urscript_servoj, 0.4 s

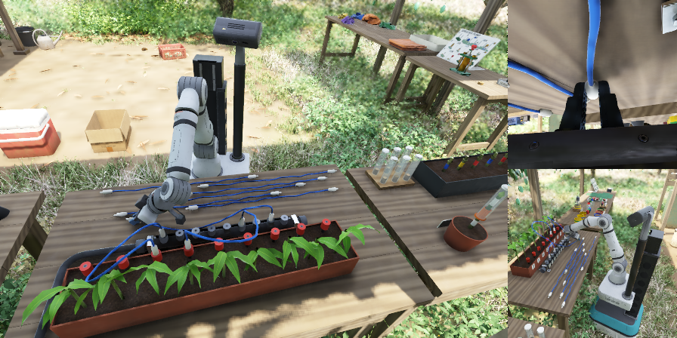R joints -1 21 100 -48 73 -62, 561 -150 21, -7 -71 -70, 99 -11 1, 13. Torso joints 186. Base. Camera 1111 208 726, -77 3 -64, -2 100 6
servoj([-0.0136, 0.3675, 1.7416, -0.8291, 1.2734, -1.0868])
rq_move(226)
set_torso([0.186])
set_base([0.000, 0.000, 0.0000])

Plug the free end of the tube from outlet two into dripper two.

servoj([-0.0362, 0.2977, 1.6500, -0.7173, 1.3648, -1.1583])
rq_move(254)
set_base([0.000, 0.000, 0.0003])
